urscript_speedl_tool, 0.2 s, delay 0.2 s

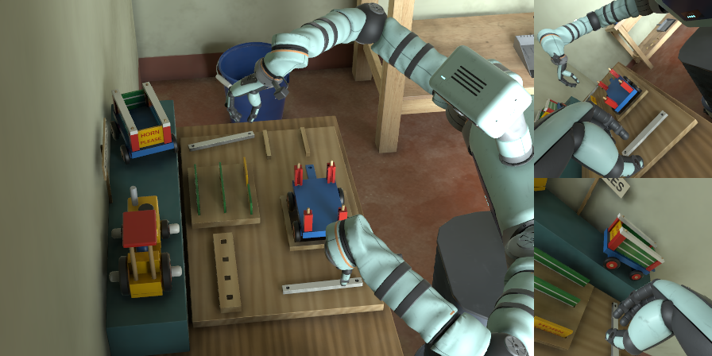R -54 1181 1532, 0 100 0, -97 0 23, 14, tips 13 26 104, 18 53 105, 3 53 105. L 128 1181 1080, 0 100 0, 14 0 -99, 15, tips 13 -20 104, 13 -59 105, 5 -37 62. Base. Camera 1339, 0 66 75, 100 0 0

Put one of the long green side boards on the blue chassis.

speedl(in_tool([-0.015, 0.029, 0.021, 0.03, 0.02, 0.00]), a=5) # right
rq_move(209) # right
set_thumb([0.000, 0.000, 0.000]) # right
set_index([0.000, 0.000, 0.000]) # right
set_middle([0.000, 0.000, 0.000]) # right
speedl(in_tool([-0.022, -0.024, 0.007, -0.03, 0.02, 0.00]), a=5) # left
rq_move(207) # left
set_thumb([0.000, 0.000, 0.000]) # left
set_index([0.000, 0.000, 0.000]) # left
set_middle([0.000, 0.000, 0.000]) # left
set_base([0.003, -0.003, 0.00])
